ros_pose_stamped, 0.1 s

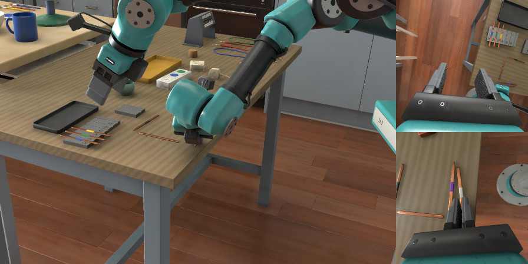R 694 35 822, -12 -65 -75, -98 19 0, 6. L 877 250 1024, 43 -17 -89, -35 -94 1, 60. Camera 711 1124 1370, -1 -90 -44, -100 0 4
right_pose: {position: {x: 0.6935, y: 0.0347, z: 0.8216}, orientation: {x: 0.595, y: -0.722, z: 0.227, w: 0.272}}
right_gripper: {position: 0.0060}
left_pose: {position: {x: 0.8770, y: 0.2499, z: 1.0242}, orientation: {x: 0.956, y: -0.171, z: 0.235, w: 0.048}}
left_gripper: {position: 0.0596}

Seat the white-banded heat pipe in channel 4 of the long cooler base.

right_pose: {position: {x: 0.7078, y: 0.0319, z: 0.8426}, orientation: {x: 0.626, y: -0.695, z: 0.238, w: 0.262}}
right_gripper: {position: 0.0000}
left_pose: {position: {x: 0.8771, y: 0.2501, z: 1.0244}, orientation: {x: 0.956, y: -0.171, z: 0.235, w: 0.049}}
